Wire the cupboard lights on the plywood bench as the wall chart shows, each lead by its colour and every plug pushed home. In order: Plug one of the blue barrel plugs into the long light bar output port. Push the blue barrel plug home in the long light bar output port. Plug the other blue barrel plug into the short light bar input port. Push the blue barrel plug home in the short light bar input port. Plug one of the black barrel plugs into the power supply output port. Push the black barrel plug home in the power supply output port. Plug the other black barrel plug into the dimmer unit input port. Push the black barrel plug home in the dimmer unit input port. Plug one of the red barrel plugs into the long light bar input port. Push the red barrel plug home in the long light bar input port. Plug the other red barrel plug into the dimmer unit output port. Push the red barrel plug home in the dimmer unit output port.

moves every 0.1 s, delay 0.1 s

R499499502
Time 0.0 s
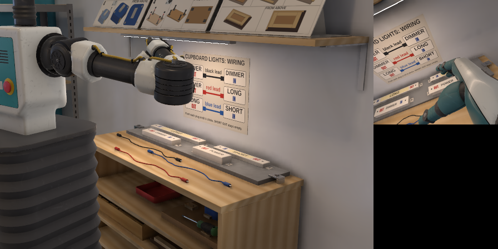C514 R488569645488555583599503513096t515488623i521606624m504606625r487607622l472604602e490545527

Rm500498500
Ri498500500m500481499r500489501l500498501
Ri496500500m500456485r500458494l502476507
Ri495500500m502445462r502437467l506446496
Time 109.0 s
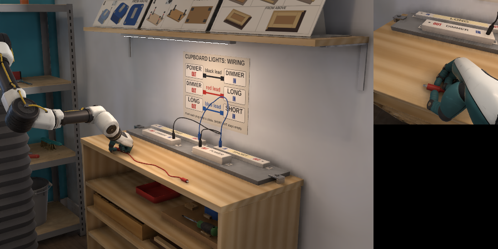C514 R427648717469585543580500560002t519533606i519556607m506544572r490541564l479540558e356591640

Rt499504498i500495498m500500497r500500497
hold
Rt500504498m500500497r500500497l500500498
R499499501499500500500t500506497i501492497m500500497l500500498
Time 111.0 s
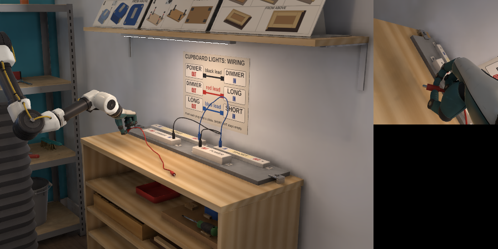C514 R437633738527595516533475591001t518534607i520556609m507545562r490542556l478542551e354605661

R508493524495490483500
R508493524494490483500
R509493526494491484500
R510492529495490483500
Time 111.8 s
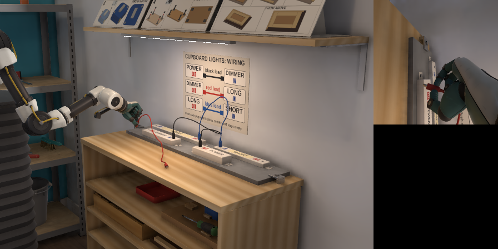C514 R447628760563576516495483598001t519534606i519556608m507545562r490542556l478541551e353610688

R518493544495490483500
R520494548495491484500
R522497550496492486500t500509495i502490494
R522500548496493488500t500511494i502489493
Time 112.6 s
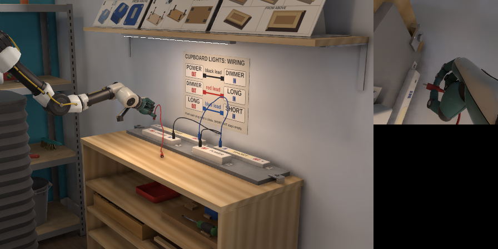C514 R464627794582553523473500596001t519534606i519555608m507545562r490542556l478541551e363596720

R503502504t501515492i503485490
R500499501500500500500t501511494i502489493r500501499
Rt500507497i501492496l500501499
hold
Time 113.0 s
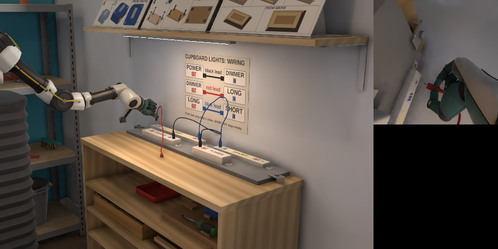C514 R466628795582553523472500596001t519534606i519555608m507545562r490543556l478542551e366593722

hold
hold
hold
R499499499
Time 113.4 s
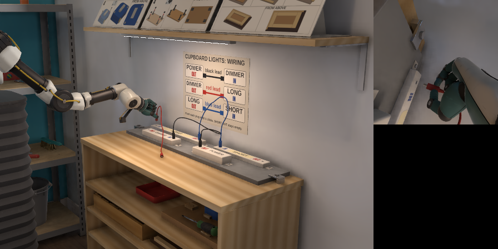C514 R466628795582553523472500596001t519534606i518556609m507545562r490543555l478542550e366593722

hold
hold
hold
hold
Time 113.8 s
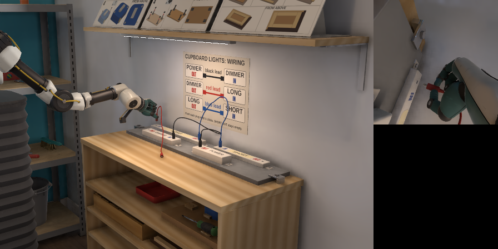C514 R466629795582553523472500596001t519534606i518556609m507545562r490543555l478542550e366593722

R497502501503500493500
R496506501506500488500
R495508500505500490500t500508496i502491494
R498503499502500495500t500507497i502492495
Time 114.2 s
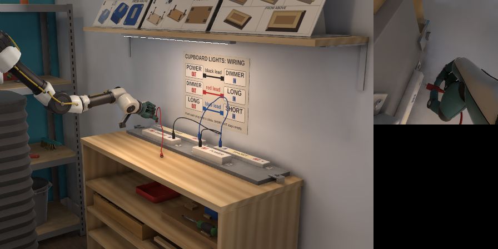C514 R466630795586544526472498596001t519534606i518556609m507545562r490543555l478542550e364595721

R499502500
R499503500
R498503500
R498504500
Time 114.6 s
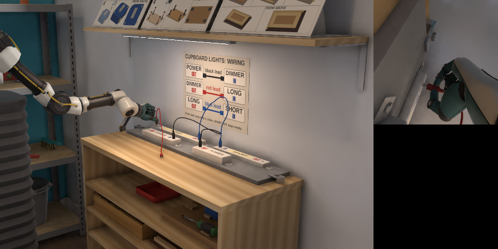C514 R466632795587541526472498596001t519534607i519556609m507545562r490543555l478542550e364596720

Rt501509496i501490494
Rt501510495i501489493
Rt502512494i502487492
Rt502513493i502486491
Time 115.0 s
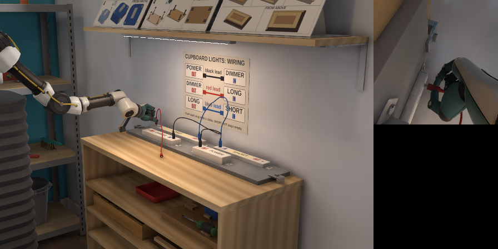C514 R466632795587541526472498596001t518534606i521556609m507545562r490543555l478542550e364595720

Rt502515492i500484489
Rt503516491
R498501499
R498502500
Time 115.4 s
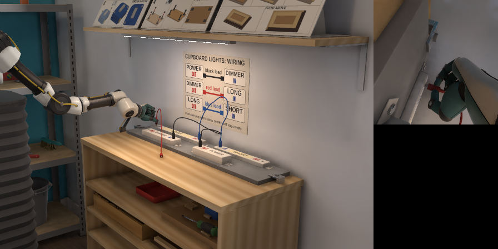C514 R466633795587541526472498596001t517534606i519555608m507545562r490543555l478542550e364595720

R498505500
R498507500
R498509499
R498509499
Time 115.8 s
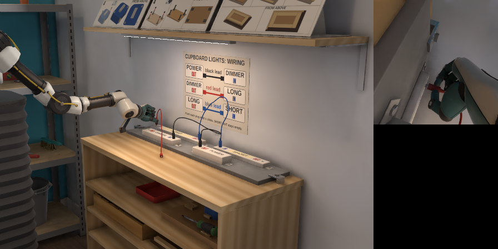C514 R466633795588541526472498596001t517534606i519555608m507545562r490543555l478542550e364595721

hold
hold
R497500499
R497493499
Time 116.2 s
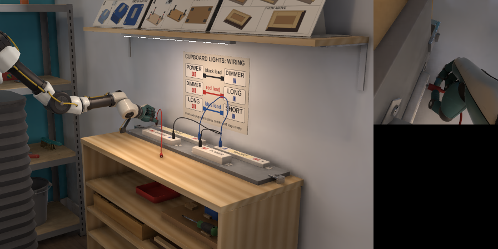C514 R466634795588541526472498596001t517534606i519556608m507545562r490543555l478542550e365595721

R498489500
R499487501t503514493i503486491
R498486501500500501500t502515492i503485490
R497490500498500504500t502511494i502489493
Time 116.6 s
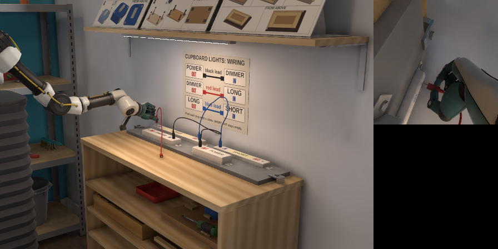C514 R466630795587542526472498596001t519534606i519555608m507545562r490543555l478542550e364596720

R499492500497500506500t501507497i501492496
R500494501496500507500
R500496500497500506500i500492495
R500497500498500505500
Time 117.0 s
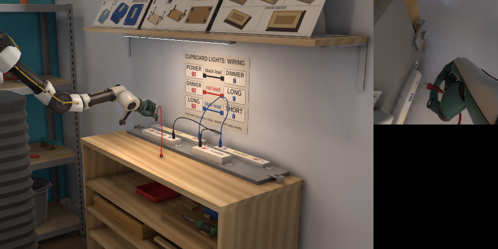C514 R466629795583550524472500596001t519534607i518556609m507545562r490543555l478542550e365594721

hold
hold
hold
hold
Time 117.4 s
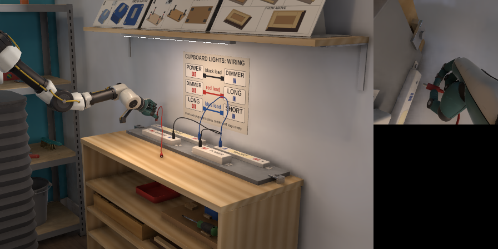C514 R466629795581553524472500596001t519534607i520556609m507545562r490543555l478542550e366593722

R497502500500500495500
R497506500501500491500
R497507500501500492500
R498503501
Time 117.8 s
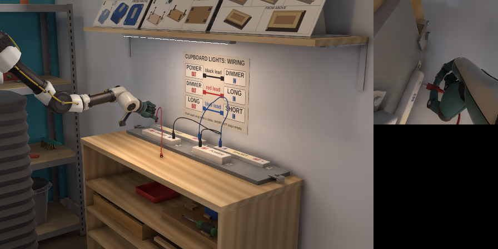C514 R466630795585547524472501596001t519534607i520556609m507545562r490543555l478542550e365594722

R498503501
R498503500
R499503500
R498504500
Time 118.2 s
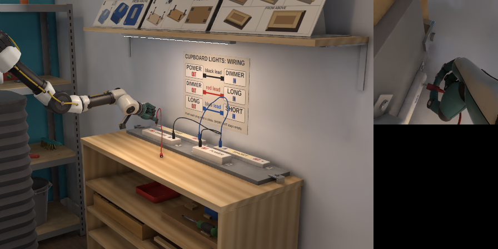C514 R466632795586545524472501596001t519534607i520556609m507545562r490543555l478542550e364595722

R498503500i500491494
Rt502509495i501489493
Rt502511495i502488493
Rt503513493i503487492
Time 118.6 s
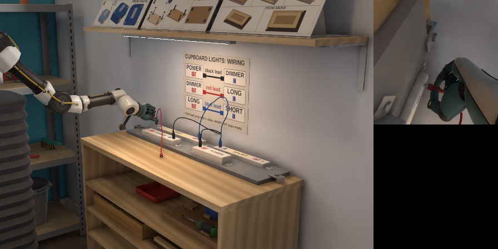C514 R466633795586545524472501596001t518534606i519555608m507545562r490543555l478542550e364594722

Rt503514493i503486491
R498503500t503516492i503484490
R498505500
R498507500
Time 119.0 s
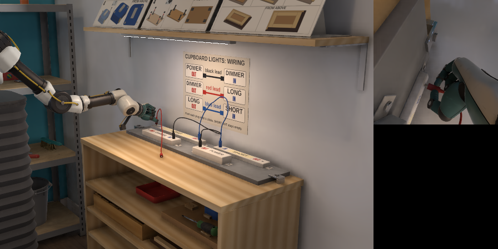C514 R466633795586545524472501596001t518534606i519555608m507545562r490543555l478542550e365594722

R498508500t503516491
R498508499
hold
hold
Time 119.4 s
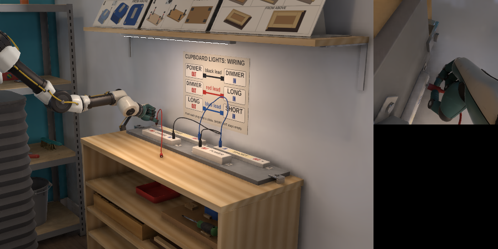C514 R466633795586544524473501596001t518534606i519555608m507545562r490543555l478542550e365594722

R498504500t503512494i503488492
R497500500t501504498i501495498
R498499500499500501500t500499500i500501500
R498498500t500497500i500503500
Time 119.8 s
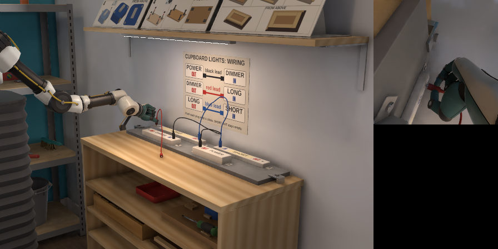C514 R466633795586545524472501596001t518534606i518556608m507545562r490543555l478542550e365594722

R498494501499500503500t500494500i500504499
R498490501500500505500t500492500i499509499m500499505r500498504l500500503
R499485501500500505500t500495500m500499506r500499503l500499504
R499487500499500505500t500501500i499504500m500501507r500498507l501497506
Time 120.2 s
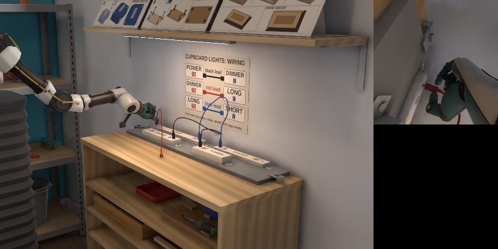C514 R466632796583550524472500596011t518527606i518563608m507544565r490542557l478542552e365594722

R499491500t500503500m500500506r500499503l500498503
Rm500500505r500497504l501498504
Rm500499504r500499503l501499503
Rr500499503
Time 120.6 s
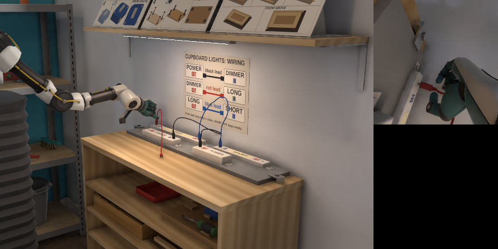C514 R466629796582553523472500596010t518529606i517565608m507544573r490540562l478539557e366593723

Rl500500502
R499498501t500504500i501495500r500501502l500500501
R501498502
R501498503t500504500i501495500
Ri500495500
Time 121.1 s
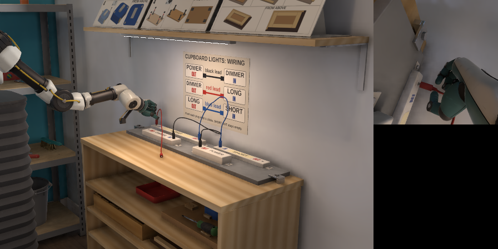C514 R466630796582553523472500596006t518532606i518562608m507543574r490540566l479539560e366592723

Rt500502500i500495500
Rt500498500i500495500
Rt500497500i501495500
R499499500i501495500
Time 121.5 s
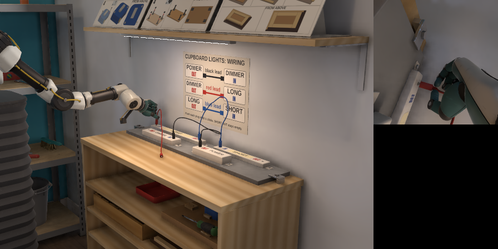C514 R467630796582553523472500596001t518534606i519556608m507543574r490540566l479539560e367592723

R499501500t500498500i501495499
R498503499i500495499
R497506499t500501500i500499500
R496509498t500504499i500498499m500500499r500500499l500500499
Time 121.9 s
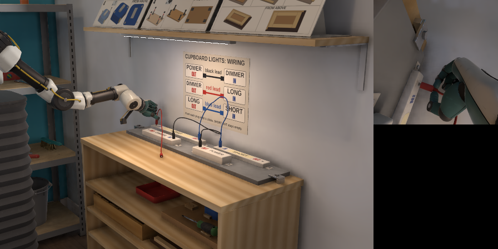C514 R467630796582553523472500596001t517530606i519551608m507543574r490540566l479539560e367591723

R496513498t501506498i501497497m500500497r500500497l501500497
R497516498i502494496
R497518498t503504498m500500497r500500497
R496518498499500502500m500500497r500500497l501500497
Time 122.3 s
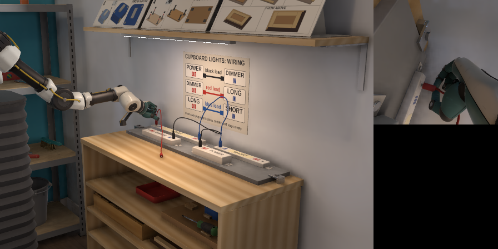C514 R467632796582552524473500596000t515534606i520554608m507544572r490540564l479539557e367591723

R496515499t504502499m500500497
Rt503503499i498492496m500500497r500500497
Rm500500497r500500497l500500498
hold
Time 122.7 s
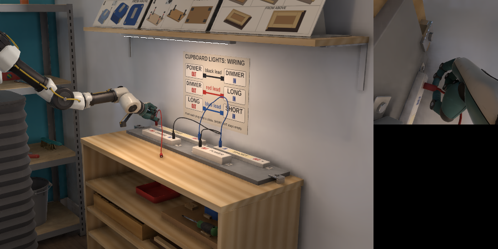C514 R466633796582552523473500596000t514535605i521554609m507544568r491540561l480539554e367591724

Rm500500497r499501497l500501498
R497512499
R497506499
R497499500t506504498i502491495m500501498r500501499l500501499
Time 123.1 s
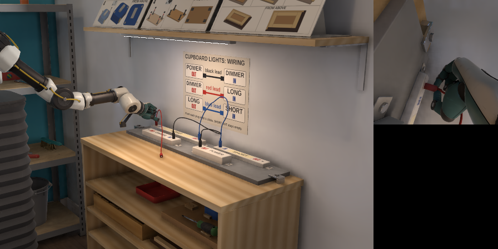C514 R466633796582552523473500596000t512535605i519554609m507544565r490541557l479540552e367591723

R497493500
R498489500
R497489500i501490495r500502499l500501499
R497491500i501491495
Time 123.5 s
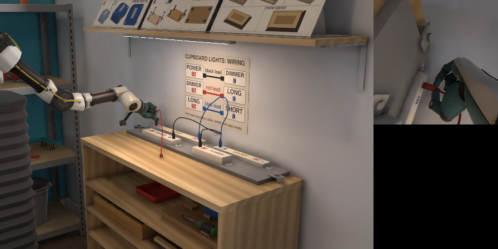C514 R466632796581554523472500596000t517534606i520554609m507545563r490541557l479541551e366592723

Rt500504498
Rt500506497i501493496
Ri500492495
hold
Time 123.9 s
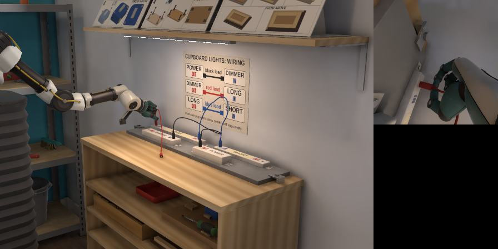C514 R466631796581553523472500596000t519534606i521551608m507545563r490543556l478542550e366593723

Rt499505497i500494495m500500501r500500501l500500501
R497497500t499500500i499502497m500499505r500500503l501499503
Rt499496501i498511499m500499509r500499506l501498507
Rt499494500i498514500m499501508r500498505l500498505
Rt499494500i498512501m499500506r500499504l500499503
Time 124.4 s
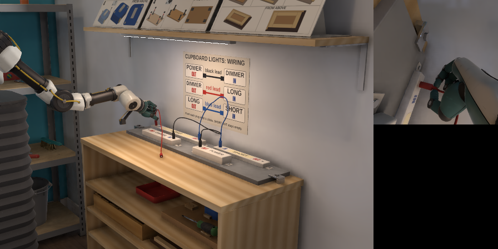C514 R466630796581553523473500596000t518533607i519554607m507543567r490543559l479541554e366593723

Rt500497499m500500504l500500502
Ri500501500m500500502r500500502
Rt500501500m500500501r500500502l500500502
R498498499t500501500
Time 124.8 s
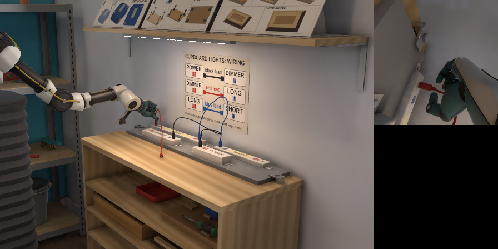C514 R466630796581553523473500596012t518528606i518566608m506544574r490541563l478540558e366593723

R497498499r500500502
R494498498r500499501l501500501
R491498498
R489498497r500499501
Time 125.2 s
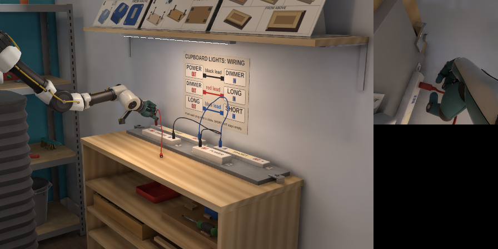C514 R465630795581553523473500596010t518529606i518565608m506544574r490541565l478539559e365594722

R488498497
R488498497
R490498498
R494498499
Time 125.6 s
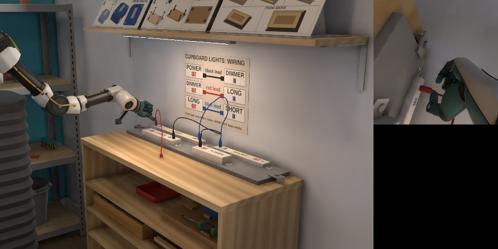C514 R461630794581553523472500596010t518529606i518565608m506544574r490540566l479539560e361597720

hold
hold
R497498500t500499500i500501500
R488496496t500498500
R478494491500501500500
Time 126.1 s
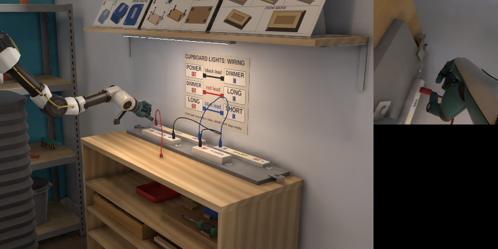C514 R460630794581553523473500596010t518529606i518565608m506544574r490540566l479539560e360598720

R473484481501507500500
R474474472501512501500
R484469466501517501500
R497469464501519501500
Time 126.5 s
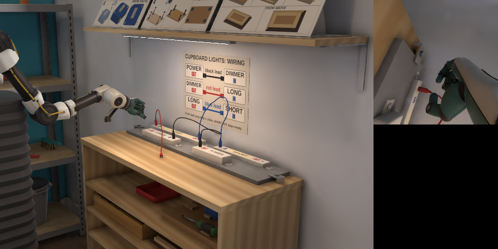C514 R450625787583554517480499598012t518527606i518566608m506544574r490540566l479539560e349606716

R506472465502520501500
R509475465502520501500
R511479464501521502500
R511481463501521502500
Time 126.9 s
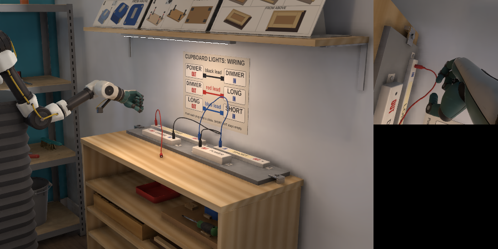C514 R451615771583555496507497600012t518527606i518566608m506544574r490540566l479539560e345609713

R512484463501520501500
R512487462501520501500
R512491461501520501500
R513493460501520501500
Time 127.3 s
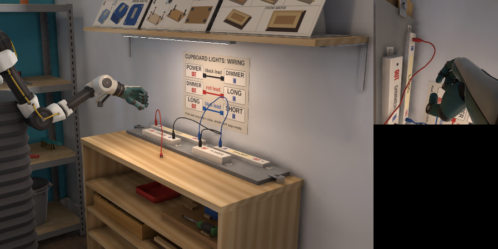C514 R456609755578558475534495594012t518527606i518566608m506544574r490540566l479539560e348609709

R513497460501520501500
R513498461501521501500
R513501461501520501500
R513503461501520501500
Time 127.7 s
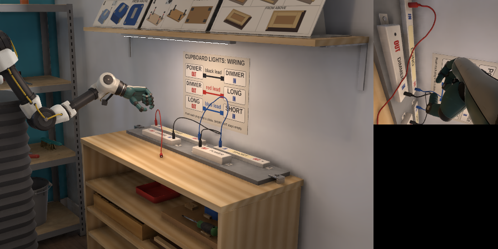C514 R461608738567560456559494581012t518527606i518566608m506544574r490540566l479539560e353608704

R512507461502520502500
R512509461502520502500
R513512462501520501500
R512514463501519501500
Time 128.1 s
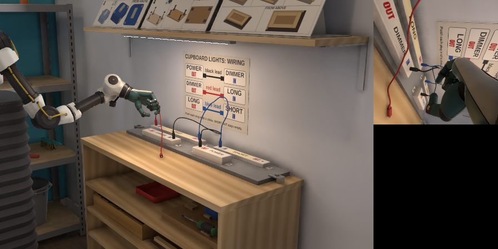C514 R466611721550563441579494561012t518527606i518566608m506544574r490540566l479539560e359606698

R512518463501520501500
R512521463501520502500
R512525465501519502500
R511526467501519501500
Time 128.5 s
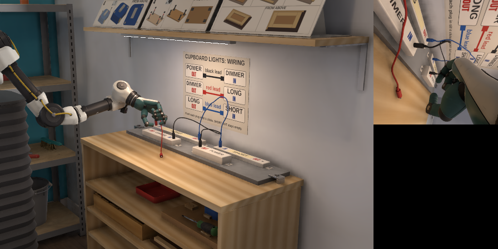C514 R471619706531565430593495537012t518527606i518566608m506544574r490540566l479539560e365603695

R509526472501516501500
R506523479501512501500
R503518488501507500500
R501513493
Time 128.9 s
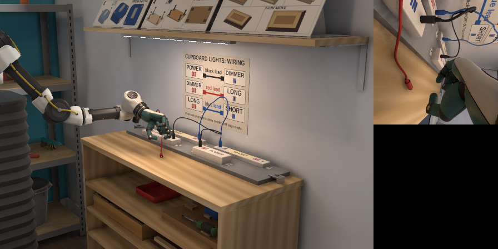C514 R474630694513567427599497515012t518527606i518566608m506544574r490540566l479539560e370599695

R499506498500501500500
hold
hold
R499498500
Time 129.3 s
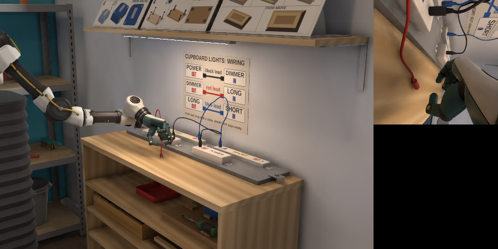C514 R475634692511567426599497511012t518527606i518566608m506544574r490540566l479539560e371598696

hold
R498499501502497500500
R497501502506493501500
R496505502508490501500
R497509502509489502500
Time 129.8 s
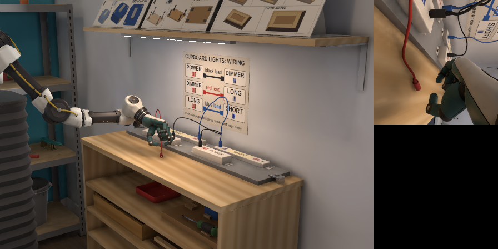C514 R474635693514570430598497517012t518527606i518566608m506544574r490540566l479539560e370599694

R497514502508491502500
R498515502506493501500
R498515502
R498512501501498500500
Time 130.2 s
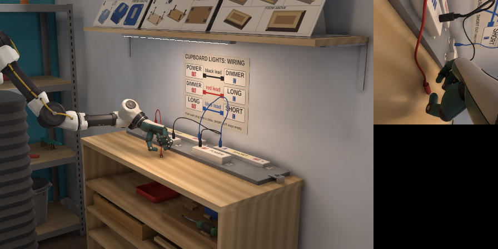C514 R474642694521577439596497529012t518527606i518566608m506544574r490540566l479539560e367602688

R498509501
R498506500
hold
R499500500
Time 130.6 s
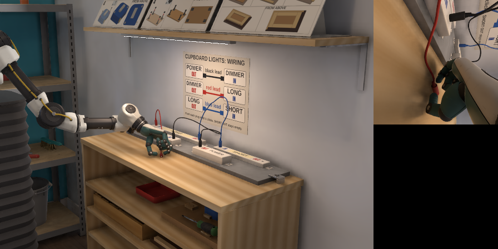C514 R474646694521577440595497530012t518527606i518566608m506544574r490540566l479539560e366602688

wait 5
R499497500
hold
hold
R499499501498502499500
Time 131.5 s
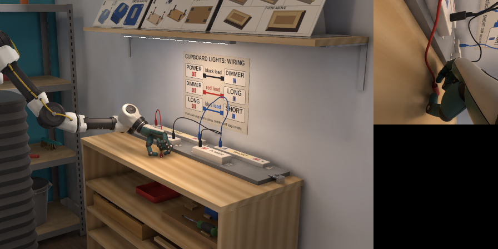C514 R474646694521577440595497530012t518527606i518566608m506544574r490540566l479539560e366602688

R499501501496504499500
R499501502496503499500
R499500501497502499500
R499500501498501499500
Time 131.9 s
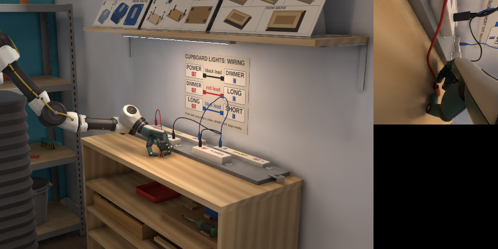C514 R474647694520574436596497526012t517527606i518566608m506544574r490540566l479539560e367601691

hold
hold
Rt501505500i500495500
hold
Ri500495500
